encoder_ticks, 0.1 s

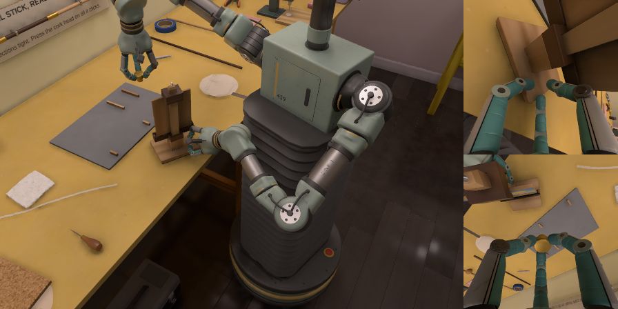R joints 144 54 -122 105 -108 127 -128, 407 -356 303, -2 -11 -99, 59 -80 8, 22, tips 0 -16 145, 18 11 146, -17 10 145. L joints 55 6 -83 118 -159 65 5, 320 -239 39, 8 -82 -57, 5 -57 82, 24, tips 0 20 147, 17 -10 147, -17 -10 147. Torso joints 386. Base. Camera 862 524 921, -48 -51 -71, -72 69 0
3692,2665,655,3241,824,3493,589,22,0,-16,145,18,11,146,-17,10,145,2676,2112,1105,3388,244,2792,2110,24,0,20,147,17,-10,147,-17,-10,147,386,0,0,2048

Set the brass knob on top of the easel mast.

3719,2583,687,3243,896,3506,363,19,1,12,127,-19,-11,115,18,-9,117,2675,2112,1103,3385,244,2792,2109,29,0,19,147,19,-13,148,-20,-15,148,386,0,0,2048
